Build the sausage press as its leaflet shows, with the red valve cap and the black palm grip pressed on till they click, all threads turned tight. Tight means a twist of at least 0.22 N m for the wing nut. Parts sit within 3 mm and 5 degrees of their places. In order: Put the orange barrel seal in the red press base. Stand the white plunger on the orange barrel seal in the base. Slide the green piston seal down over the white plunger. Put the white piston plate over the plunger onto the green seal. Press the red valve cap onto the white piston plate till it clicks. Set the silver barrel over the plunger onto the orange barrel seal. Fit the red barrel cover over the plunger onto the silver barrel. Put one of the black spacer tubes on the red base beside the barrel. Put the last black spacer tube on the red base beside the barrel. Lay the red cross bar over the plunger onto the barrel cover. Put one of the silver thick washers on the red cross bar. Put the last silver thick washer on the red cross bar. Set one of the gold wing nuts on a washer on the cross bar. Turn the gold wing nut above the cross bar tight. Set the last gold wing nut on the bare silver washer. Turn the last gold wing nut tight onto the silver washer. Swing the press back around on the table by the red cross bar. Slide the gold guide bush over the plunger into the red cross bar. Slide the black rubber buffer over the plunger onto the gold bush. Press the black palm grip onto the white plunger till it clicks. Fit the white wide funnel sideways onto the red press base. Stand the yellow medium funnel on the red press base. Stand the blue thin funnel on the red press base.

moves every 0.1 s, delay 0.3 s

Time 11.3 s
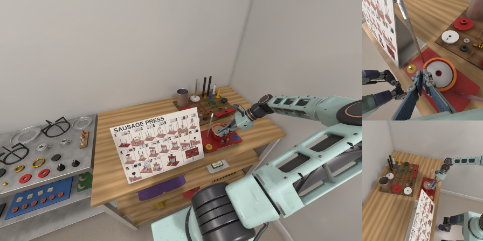C545 R559651379443582508516502599005e598549298

R500500501
hold
hold
R500500500500500500510
R500500500500500500508
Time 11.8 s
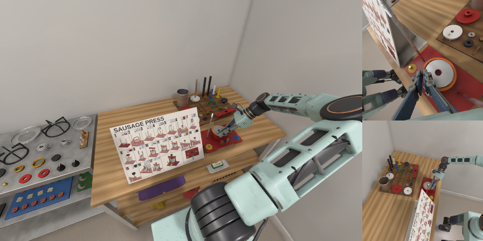C545 R559653380441581499515512598005e596553304

hold
hold
R499495502500502500500
R498484505500504501500
R496470511501508502500
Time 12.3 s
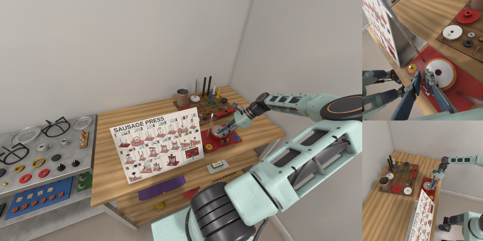C545 R559653380441581499515512598015e596552304

R493461519502513503500
R491460527503517504500
R488465534503518504500
R487471541503519504514
R485476546503519503500
